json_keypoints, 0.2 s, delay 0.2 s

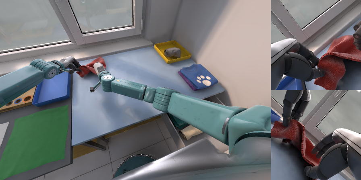R 735 38 743, 61 11 -79, 78 7 62, 32, tips 15 23 124, 21 70 125, 4 70 125. L 777 153 768, 26 -23 -94, -93 19 -31, 0, tips 16 -40 125, 23 -55 127, 4 -48 124. Base. Head -20 54. Camera 202 -25 1205, 55 -20 -81, -34 -94 0
{"right": {"points": [661.5, 24.7, 837.7, 714.1, 35.8, 727.3, 755.0, 39.6, 759.5], "thumb": [15.0, 23.2, 124.1], "index": [21.0, 70.2, 125.3], "middle": [4.2, 70.4, 125.2]}, "left": {"points": [744.7, 180.2, 880.7, 767.2, 154.5, 765.2, 785.8, 150.6, 771.4], "thumb": [16.0, -39.6, 125.1], "index": [22.7, -55.3, 126.7], "middle": [4.0, -48.4, 124.1]}, "base": [0.0, 0.0, 0.000], "head": [-0.351, 0.951]}

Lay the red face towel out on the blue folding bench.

{"right": {"points": [673.0, 24.0, 838.1, 725.8, 35.1, 727.9, 766.3, 38.9, 759.8], "thumb": [15.1, 23.2, 124.1], "middle": [4.2, 70.0, 125.2]}, "left": {"points": [744.6, 180.0, 880.5, 767.0, 154.3, 765.0, 785.6, 150.3, 771.2], "thumb": [16.5, -59.0, 117.7], "index": [20.2, -40.2, 120.7], "middle": [4.2, -46.3, 123.2]}}
